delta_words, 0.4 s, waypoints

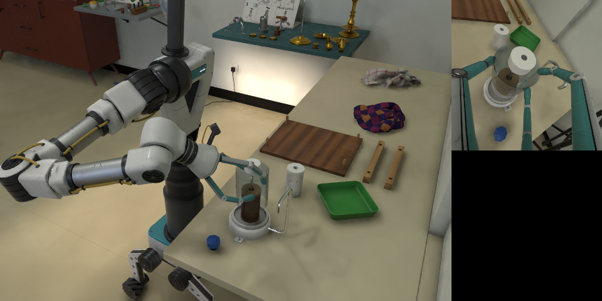R 76 629 798, 77 61 20, 26 0 -97, 78, tips 0 -76 201, 25 17 199, -26 17 201. Camera 806, 0 55 84, 100 0 0

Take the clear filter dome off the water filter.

R right 8 up 145 near 11 cw 1 close 15t500518502i498491499m503491499
